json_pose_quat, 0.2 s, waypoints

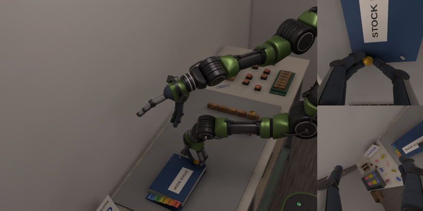R 610 484 430, 47 42 -78, -47 -62 -62, 126, tips 0 -75 145, 12 74 147, -12 74 146. L 563 319 64, -4 1 -100, 97 -22 -4, 15, tips 0 14 144, 12 -19 147, -12 -18 146. Base. Camera 97 1275 1243, 42 -65 -63, -88 -47 -10
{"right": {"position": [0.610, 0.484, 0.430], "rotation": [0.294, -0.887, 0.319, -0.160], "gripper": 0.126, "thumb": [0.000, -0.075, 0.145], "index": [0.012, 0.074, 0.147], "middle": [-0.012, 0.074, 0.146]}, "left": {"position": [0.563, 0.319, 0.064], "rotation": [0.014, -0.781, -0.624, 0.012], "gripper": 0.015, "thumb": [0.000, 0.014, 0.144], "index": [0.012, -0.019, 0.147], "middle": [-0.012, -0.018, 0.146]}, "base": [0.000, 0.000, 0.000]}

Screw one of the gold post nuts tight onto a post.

{"right": {"position": [0.610, 0.485, 0.430], "index": [0.012, 0.074, 0.146], "middle": [-0.012, 0.074, 0.147]}, "left": {"position": [0.563, 0.316, 0.065], "rotation": [0.013, -0.880, -0.475, 0.007], "gripper": 0.000, "thumb": [0.000, -0.002, 0.136], "index": [0.012, -0.001, 0.140], "middle": [-0.012, -0.002, 0.140]}}
